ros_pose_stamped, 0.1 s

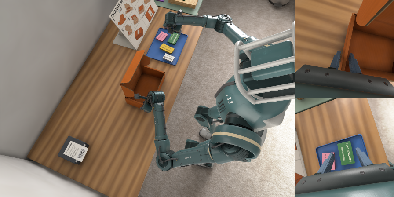R 515 -468 86, -4 -42 -91, -100 9 1, 68. L 510 97 68, 43 -1 -90, -2 -100 0, 26. Base. Camera 266 474 1171, 20 -35 -91, -93 -37 -6
right_pose: {position: {x: 0.5146, y: -0.4679, z: 0.0858}, orientation: {x: 0.660, y: -0.719, z: 0.145, w: 0.162}}
right_gripper: {position: 0.0678}
left_pose: {position: {x: 0.5099, y: 0.0971, z: 0.0684}, orientation: {x: 0.976, y: -0.007, z: 0.219, w: 0.004}}
left_gripper: {position: 0.0262}
base: {forward: 0.0000, left: 0.0000, turn_left: 0.000}

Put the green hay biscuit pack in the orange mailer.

right_pose: {position: {x: 0.5147, y: -0.4676, z: 0.0859}, orientation: {x: 0.662, y: -0.717, z: 0.146, w: 0.161}}
left_pose: {position: {x: 0.5096, y: 0.0974, z: 0.0682}, orientation: {x: 0.976, y: -0.007, z: 0.218, w: 0.004}}
base: {forward: -0.0001, left: 0.0000, turn_left: 0.000}
